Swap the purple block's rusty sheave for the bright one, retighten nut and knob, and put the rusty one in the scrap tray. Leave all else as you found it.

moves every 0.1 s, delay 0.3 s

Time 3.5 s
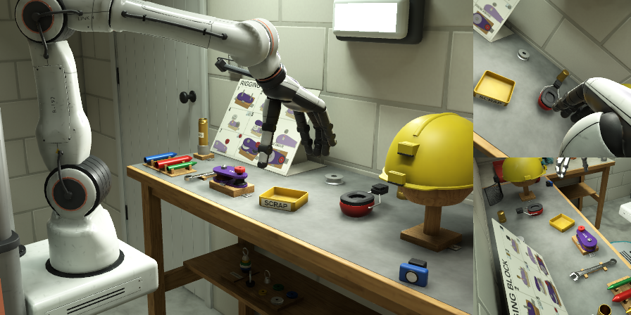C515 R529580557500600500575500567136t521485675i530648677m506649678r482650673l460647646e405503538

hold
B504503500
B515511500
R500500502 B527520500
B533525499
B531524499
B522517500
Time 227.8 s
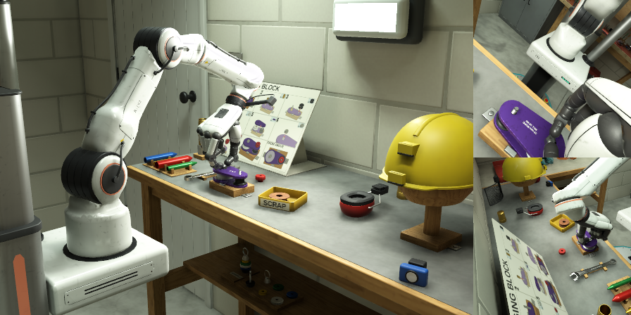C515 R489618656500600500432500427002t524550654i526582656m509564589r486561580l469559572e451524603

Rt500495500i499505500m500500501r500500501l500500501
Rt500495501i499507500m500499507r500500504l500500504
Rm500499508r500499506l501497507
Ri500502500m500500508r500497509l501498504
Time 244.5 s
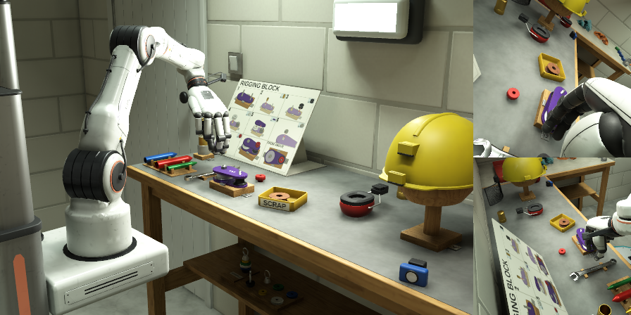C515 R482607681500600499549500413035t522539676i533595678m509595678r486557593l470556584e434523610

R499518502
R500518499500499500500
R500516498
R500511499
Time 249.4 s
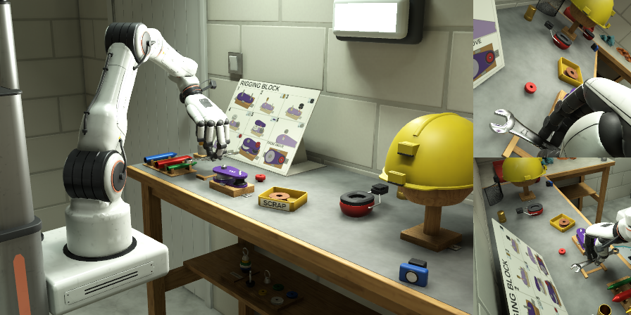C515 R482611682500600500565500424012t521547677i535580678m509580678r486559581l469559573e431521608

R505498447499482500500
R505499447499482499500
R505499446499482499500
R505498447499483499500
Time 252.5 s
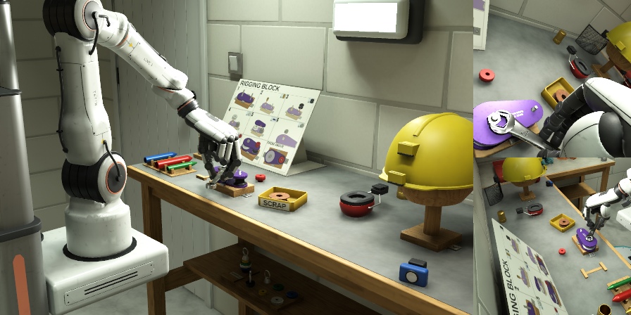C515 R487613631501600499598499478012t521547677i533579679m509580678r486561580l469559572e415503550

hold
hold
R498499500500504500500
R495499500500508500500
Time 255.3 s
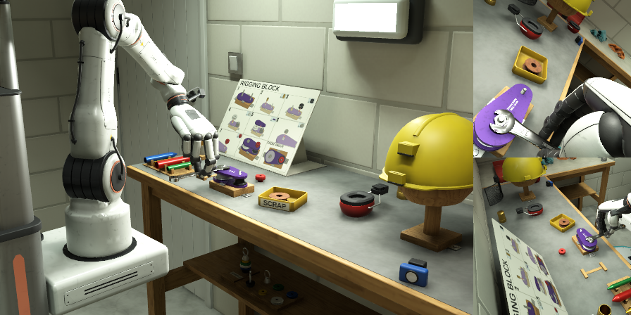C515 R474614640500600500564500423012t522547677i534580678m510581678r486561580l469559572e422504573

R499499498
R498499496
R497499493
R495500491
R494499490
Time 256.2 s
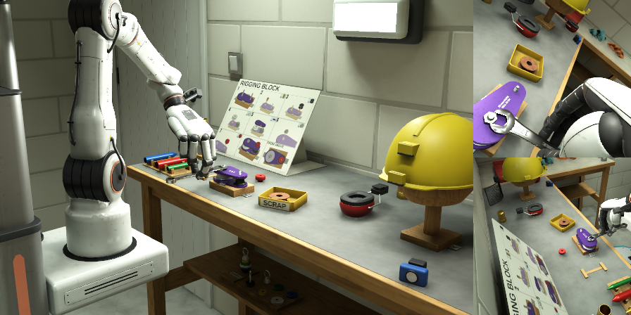C515 R472613636501600500564500423012t522547677i534580678m510581678r486561580l469559572e421504569

R500493498
R501488499
R500486499
R500490499
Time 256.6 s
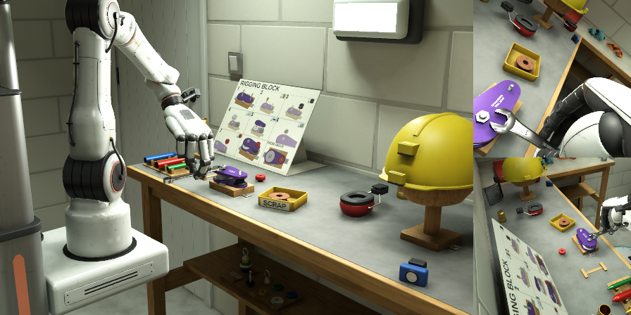C515 R471612635500600500564500423012t522547677i534580678m510580678r486561580l469559572e420503567

hold
hold
hold
R502503510
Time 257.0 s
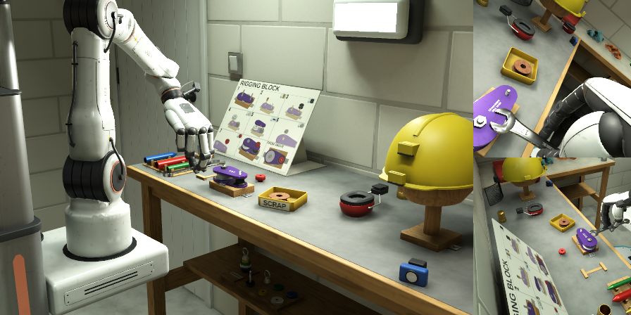C515 R471608634500600500564500423012t522547677i534580678m510580678r486561580l469559572e420503565

R505506522
R508510534500501500500
R510513543
R511514547500501500500
R511514548501501500500
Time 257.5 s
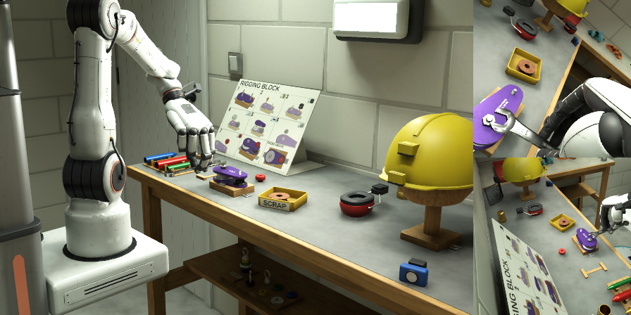C515 R472609637500600500564500423012t522547677i534580678m510580678r486561580l469559572e421504570

R511514548501501500500
R515514548502501500500t503528491i499490497m499491495
R513515543
R513514540502500500500t500529491i498488496m500495497
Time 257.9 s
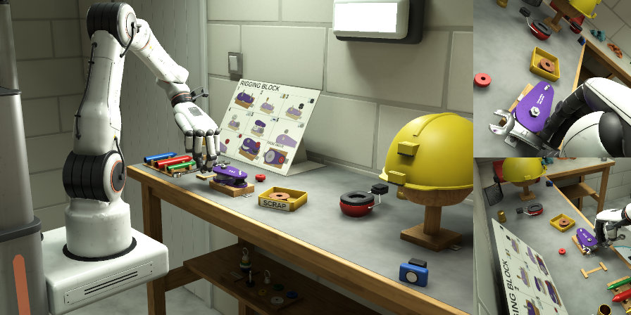C515 R475616659500600498562499421012t521544677i532577677m509579677r486561580l469559572e427510591

R508510530i497487495m499491496
R504506519
R502506509
R501506503t503525491i497486494m499488494
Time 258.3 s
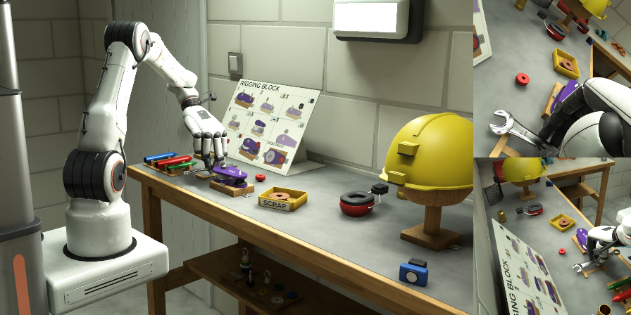C515 R481622678500600498560498420012t522546677i534579678m509580677r486561580l469559572e432522609

R500506500
R500504499
hold
hold
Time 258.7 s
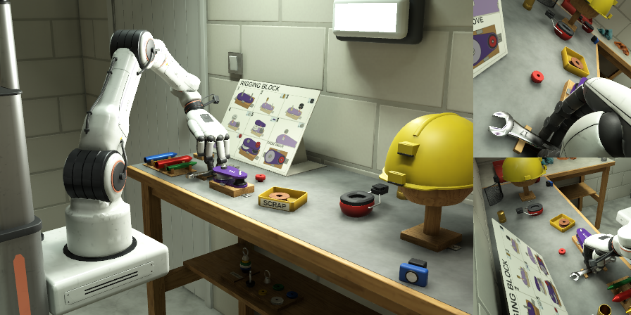C515 R482626684500600499560499420012t521547677i534579678m509581678r486561580l469559572e433526614

Rt502513497i499493498m500494498
Rt500500501i500499500m500499500
Rt500499500i500501500m500501500
Rt500499499i500502499m500502499
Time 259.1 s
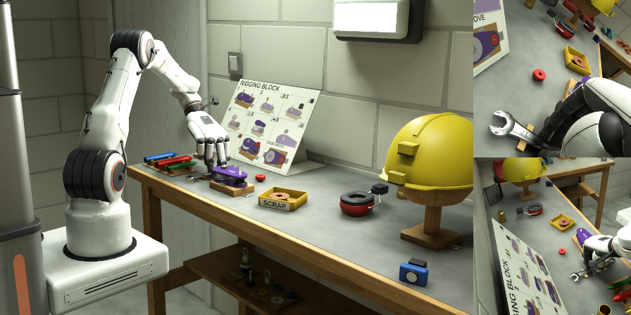C515 R482627684500600500560499420012t520547676i533579678m509581678r486561580l469559572e433526614

Rt500499499m500502499
Rt500498500i500503500m500503500
Rt501492500i500511500m500509500r500499502l501498504
Rt501486500i500515500m500513500r500497509l500498504
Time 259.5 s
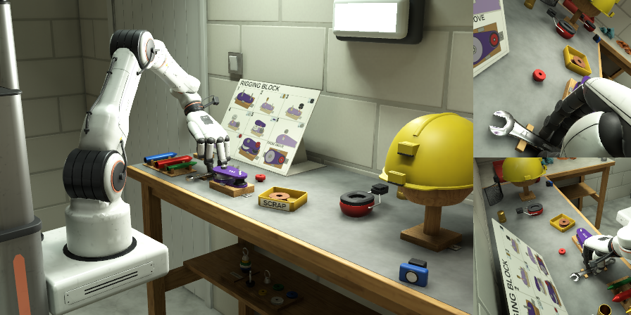C515 R482627684500600500560500420016t520544677i534581678m509583678r486561580l469559572e433526614

Rt501485500r500499507l501497508
Rt501489500r500499503l500499505
Rr500500503l500500504
Rl501500502
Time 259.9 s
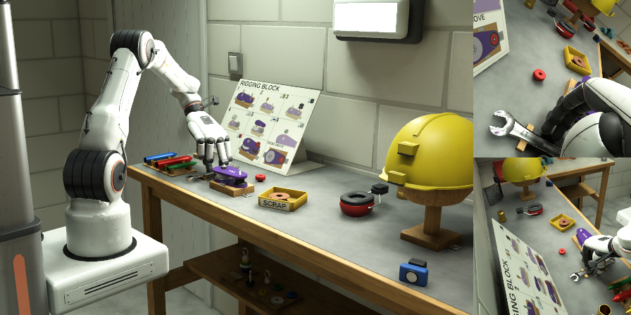C515 R482627684500600500560500420038t521535676i534594678m509594678r486558586l469557576e433526614

Rt500500501r500500503l501500502
Rt500501500r500500503l501500502
Rt500502500l500500502
Rt500503500r500499502
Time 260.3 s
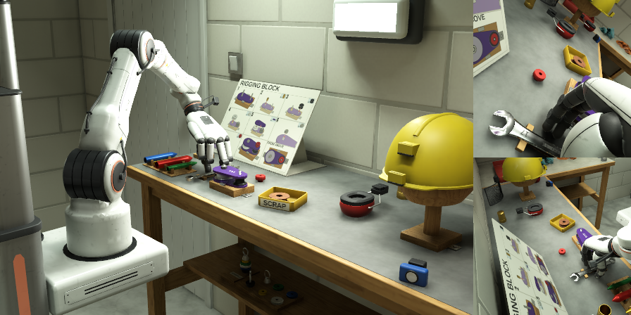C515 R482627684500600500560500420048t522528676i534597678m509597678r486558589l469556581e433526614

Rt499504500r500499502l501499501
Rt499504500l501499501
R500500498t499504500
Rt500504500
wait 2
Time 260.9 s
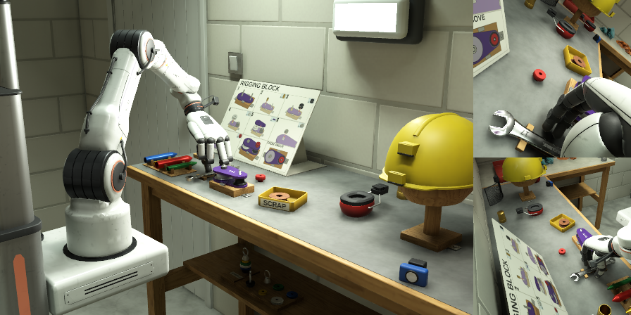C515 R482627684500600500560500420045t521531677i534597678m509597678r486557593l470556584e433526614

R500497499
R500492498
R500487499
R500483499t500501500
R500486499
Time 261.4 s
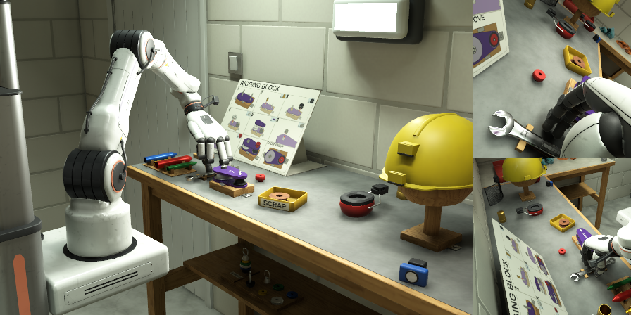C515 R482626684500600500560500420041t521535677i534597678m509597678r486557594l470555585e433525614

R500493499
hold
hold
hold
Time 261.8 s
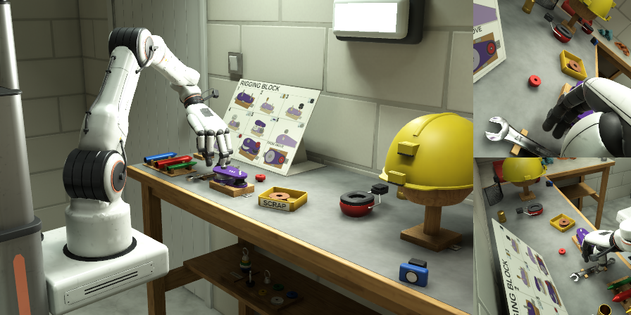C515 R482621684500600500560500420041t522535677i534597678m509597678r486557594l470555585e432524612

R500499498
R499499498
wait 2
R500499498
hold
R500496498t500499500i500501500m500501500
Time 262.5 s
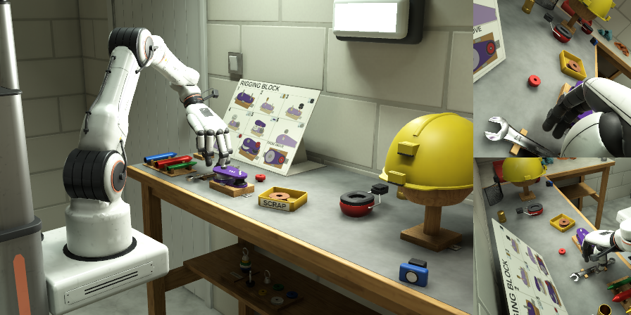C515 R482621684500600499560499420040t522535677i534597678m509597678r486557594l470555585e432524612

R500486499
R501474499500498500500
R505468497500486500500
R510469494500473500500
R513479492500465500500
R514491492500460500500
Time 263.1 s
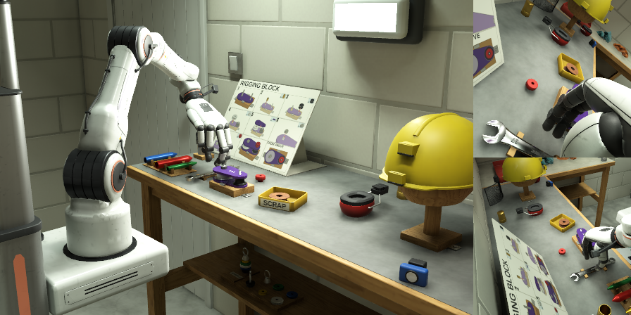C515 R482617684500600500561499421042t521535677i534598678m509598678r486557594l470555585e432523610

R514498493501459500500
R515499492501459500500
R515499492501458499500
R515499492502459499500
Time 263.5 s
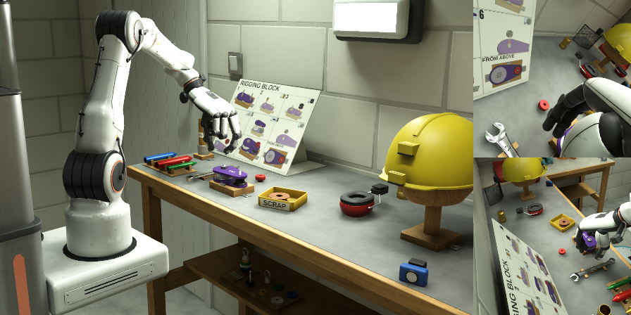C515 R487607681500600499592500460042t521535677i534598678m509598678r486557594l470555585e428512595

R513499492502462500500
R512499492501467500500
R511499494502471500500
R509499495502476500500
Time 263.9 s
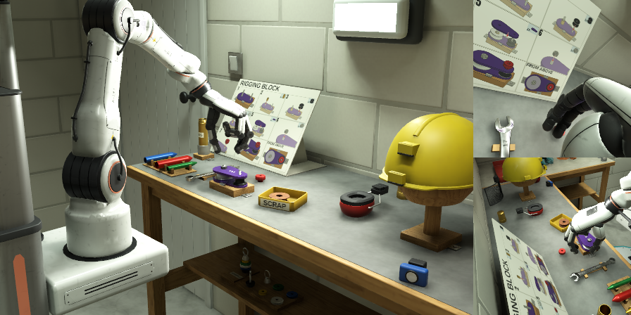C515 R493607679500600498599500514042t521535677i534598678m509598678r486557594l470555585e426506578

R508499495502479500500
R508499496501481500500
R508499496501483500500
R507499496501484501500
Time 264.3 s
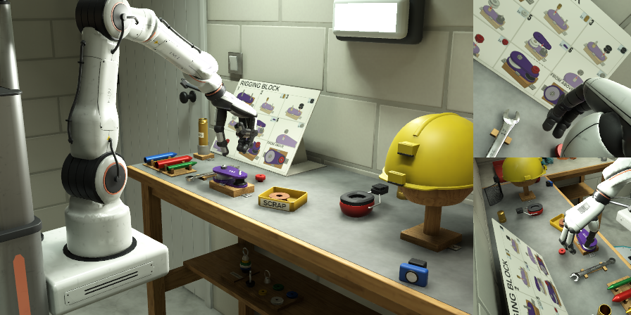C515 R498607677500600498578501562042t521535677i534598678m509598678r486557594l470555585e426504570

R507499496501483501500
R507500496501483501500
R507500497501483501500
R507500496501481501500
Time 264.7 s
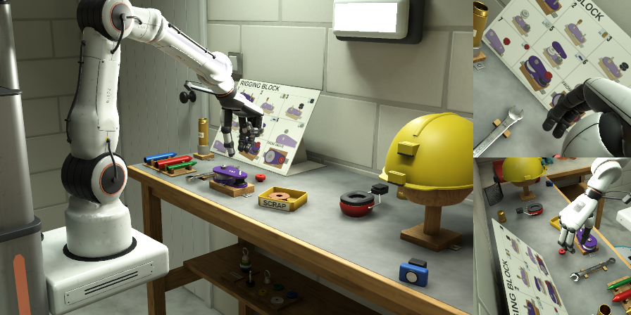C515 R501606676501600499561500579042t521535677i534598678m509598678r486557594l470555585e427504569

R508499496501479501500
R508500496501478501500
R510499496501475501500
R511500495501471501500
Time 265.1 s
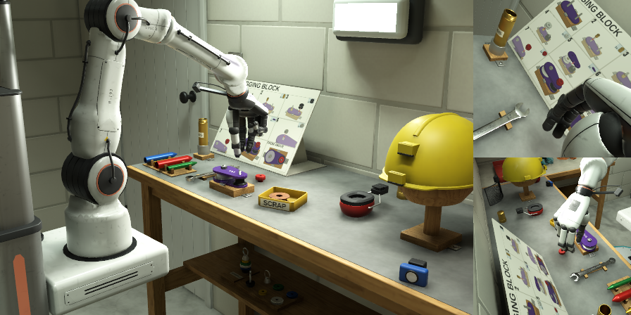C515 R504606674501600499534501594042t521535677i534598678m509598678r486557594l470555585e431505571

R512500494500468501500
R514500493500463502500
R515500493499459502500
R516501493499459502500
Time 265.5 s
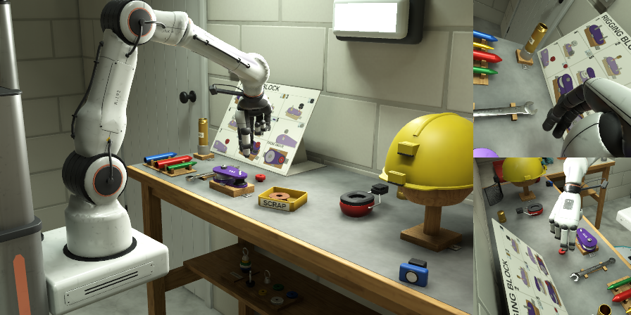C515 R508606673502600500496500600042t521534677i534598678m509598678r486557594l470555585e440508575

R515506493499460502500
R515515493499460502500
R511525494498470501500
R505530497498486501500
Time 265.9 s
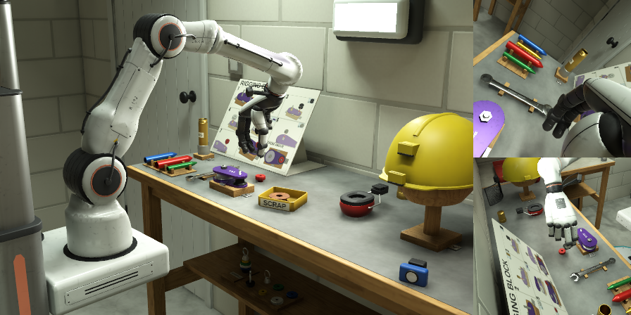C515 R513606670502600501448501585042t521534677i534598678m509598678r486557594l470555585e456517585

R500523498
R500511499
hold
hold
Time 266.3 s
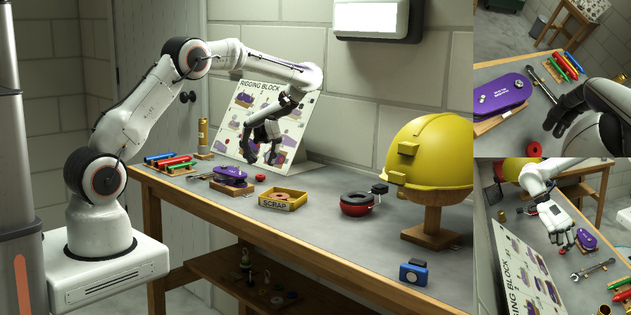C515 R519614668501600501413501550042t521534677i534598678m509598678r486557594l470555585e469530595

hold
R499504499
R499508499
R499513499
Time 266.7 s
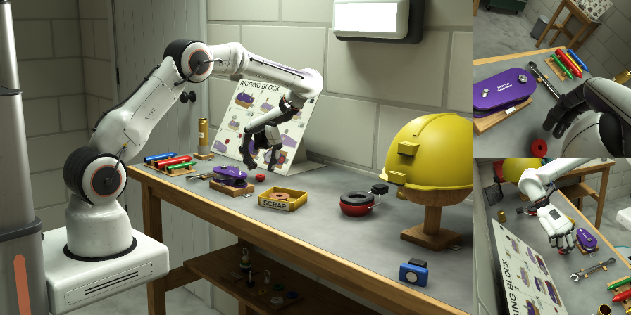C515 R519619668501600500413501549042t521534677i534598678m509598678r486557594l470555585e469531595

R499514499
R499512499
R499508499
R499505498
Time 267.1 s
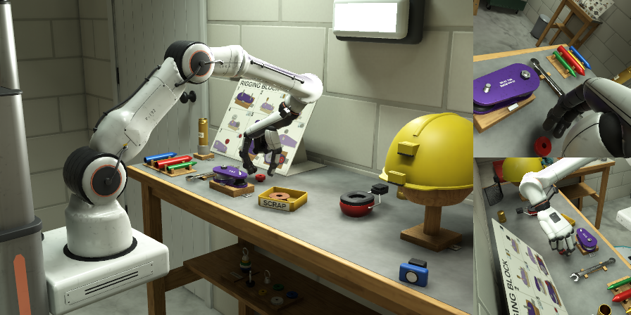C515 R519623668501600500413501549042t521534677i534598678m509598678r486557594l470555585e470532596

R500504499
hold
hold
R499499499
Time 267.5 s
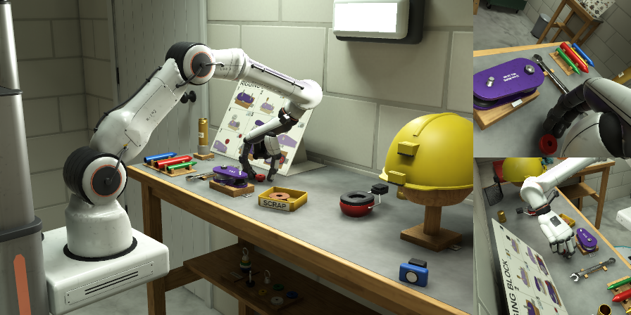C515 R519627668501600500413501549042t521534677i534598678m509598678r486557594l470555585e471533596

Rt500506500i500496500m500495500
Rt500511500i500490500m500489500
Rt500512500i500489500m500489500
Rt500502500i499500500m500499500
Rt500507498i499499500m499498499r500500498l500501498
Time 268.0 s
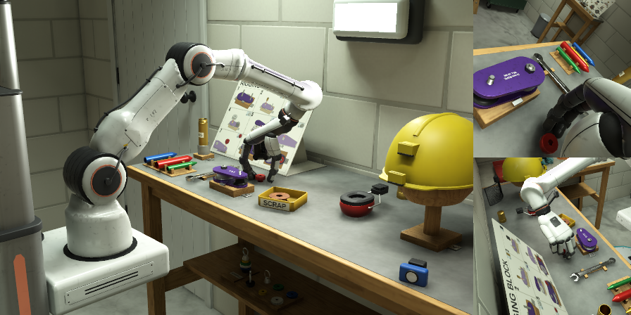C515 R519627668501600500413501549040t522536677i534597678m509597678r486557594l470555585e471533596

Rt501513495i499496498m499494497r500500496l501500496
Rt501516495i499492498m499491496r500500496l501501496
Rr499500496l501501496
Rt500512497m500492497r499500496l501501496
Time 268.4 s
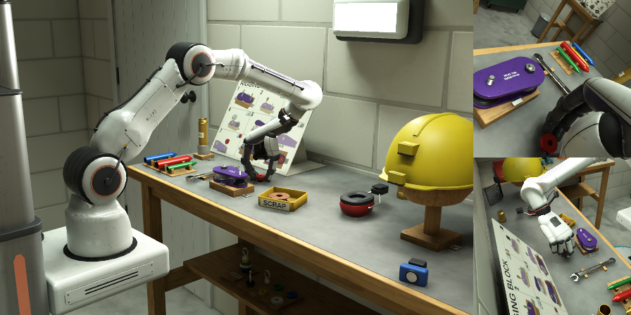C515 R519627668501600500413501549026t522543677i533591678m509590678r486557594l470555585e471533596

Rt500509498i499495499m500494498r500501496
Rr500501496l500501497
Rr500501496l500501497
Rr500501496l500501497
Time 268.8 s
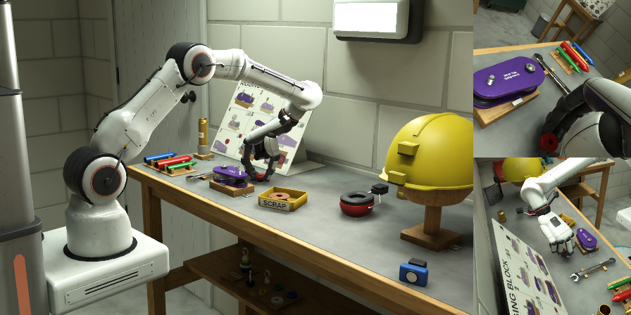C515 R519627668501600500413501549021t522546675i533589678m508588677r486557588l470557579e471533596

R500493499l500501497
R500483499r499502498
R500470499
R499459499
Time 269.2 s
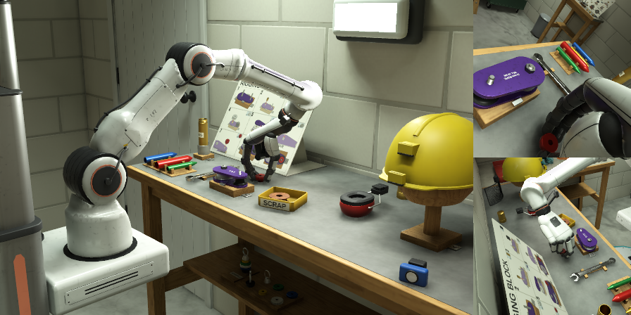C515 R519627668501600500413501549022t522546676i533589678m509588677r486558583l470558575e471533596

R495456493t500511497r500502499l500501499
R489464481t500513496i500494498m500494498
R483477470t501515496i499493498m500493498
R478489461t501516496m500492497
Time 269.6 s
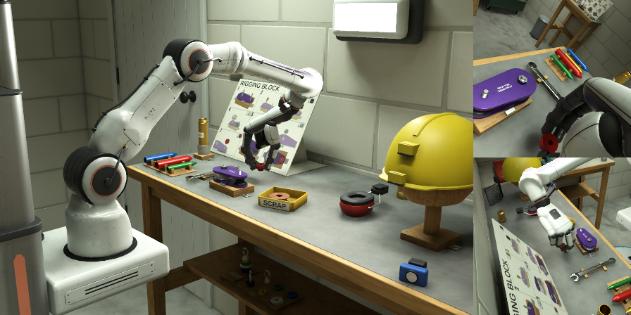C515 R519618668501600500413501549022t522546676i533589678m509588677r486560580l469559573e469530595

R475497457i499492498m500491497
R474499457
R477501463
R483504472
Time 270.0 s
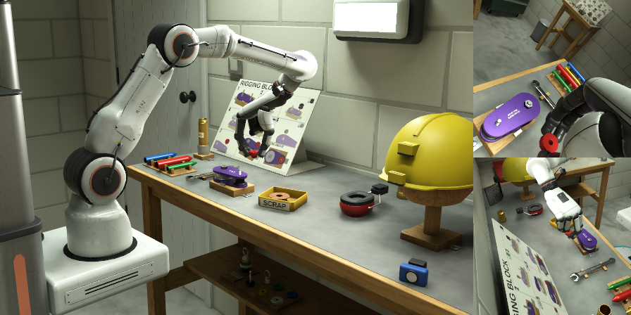C515 R512605657502600501413501549021t521546676i533589678m509588678r486561580l469560572e460519586

R491505484
R496503493
hold
Rt501510497i499495499m500494498r499500499
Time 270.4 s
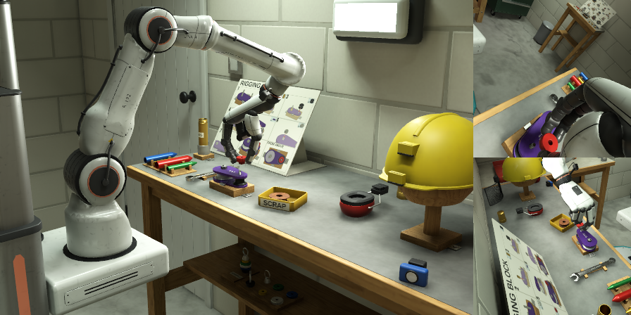C515 R503605642502600501413501549021t521546676i534588678m509588678r486561580l469560572e450511576

hold
R499502499
R499507499t501511497i499495498
R499509499
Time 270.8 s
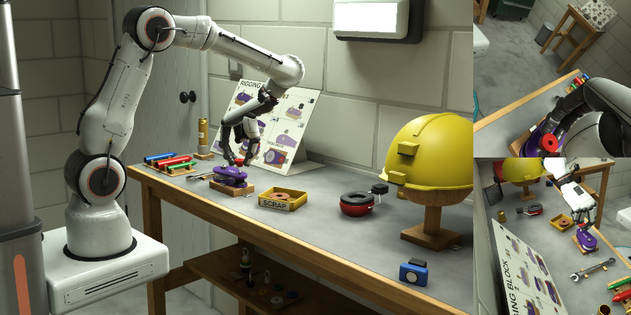C515 R502606640501600500413501549021t521546676i534589678m509588678r486561580l469560572e449511576

R500507499
R500504499
hold
hold
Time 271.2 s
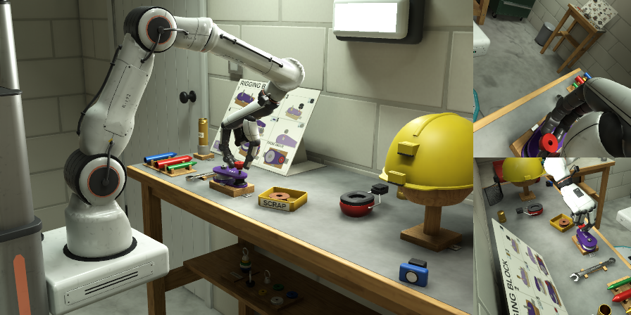C515 R502609640501600500413501549022t521546676i534589678m509588678r485561579l468560572e450511576

hold
R499501499
R499503499
hold
